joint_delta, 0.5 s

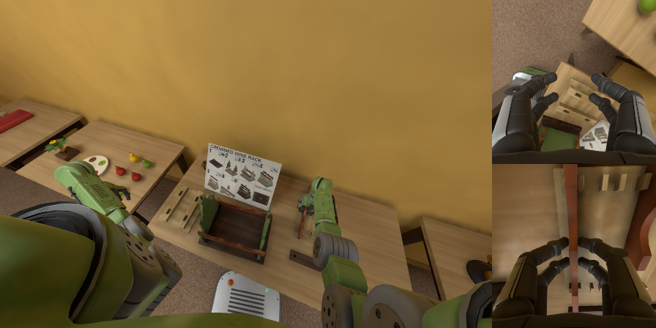R joints 8 5 37 34 153 92 -112, 520 -253 39, 0 0 -100, -23 -97 0, 10, tips 19 -14 145, 18 13 145, -18 13 145, -18 -13 146. L joints 61 8 46 50 132 132 -91, 319 621 215, 0 0 -100, 95 31 0, 51, tips 18 33 147, 18 -34 147, -18 -34 147, -18 34 147. Torso joints 827. Base. Camera 105 15 917, 61 10 -79, 17 -99 0

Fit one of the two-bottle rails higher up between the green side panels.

R500495502504501499500490t500541468i500447450m500447447r500554446 L501500501500500501499501t500500500i500499500m500499500r500501500 B500500500
